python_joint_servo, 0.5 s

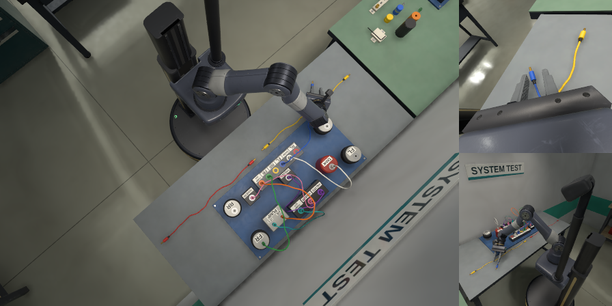R joints -29 55 80 60 69 49, 391 394 48, -46 67 -58, 82 57 0, 30. Torso joints 500. Base. Camera 466 -250 1370, -10 10 -99, 68 73 0
arm.servo_j([-0.512, 0.959, 1.401, 1.054, 1.200, 0.848])
arm.gripper.move(0.030)
torso.move(0.500)
base.move(0.000, 0.000, 0.000)

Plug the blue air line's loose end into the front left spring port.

arm.servo_j([-0.512, 0.965, 1.425, 1.096, 1.178, 0.813])
arm.gripper.move(0.025)
